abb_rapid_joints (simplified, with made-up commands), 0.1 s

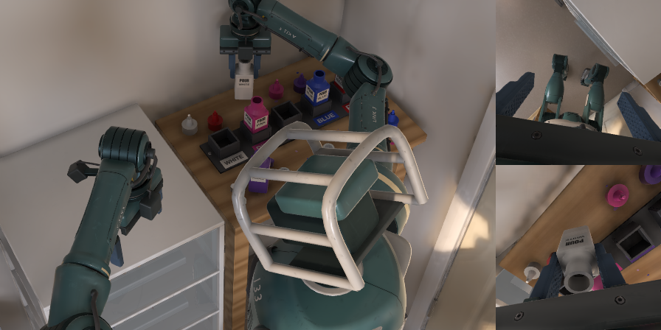R joints 86 74 -66 79 -95 111 -113, 434 -521 118, -1 0 -100, -89 -46 0, 41. L joints 137 24 -97 98 -46 97 -106, 348 58 274, 0 0 -100, 0 -100 0, 110. Torso joints 267. Base. Camera -120 653 1336, 27 -59 -77, -89 -45 3
T_ROB_R: MoveAbsJ [86.5,74.1,-65.8,79.5,-94.9,110.6,-113.3], v10, fine, tool0;
T_ROB_R: g_MoveTo 41.3;
T_ROB_L: MoveAbsJ [136.9,24.2,-97.2,97.9,-46.1,96.8,-106.4], v10, fine, tool0;
T_ROB_L: g_MoveTo 110.0;
Set_torso [267.0];
Set_base [0.0,0.0,0.0];

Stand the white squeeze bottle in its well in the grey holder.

T_ROB_R: MoveAbsJ [95.7,72.2,-70.4,80.5,-92.5,115.3,-115.5], v400, fine, tool0;
T_ROB_R: g_MoveTo 36.5;
T_ROB_L: MoveAbsJ [137.0,24.3,-97.1,97.9,-46.0,96.8,-106.4], v10, fine, tool0;
Set_base [-0.2,0.1,0.0];
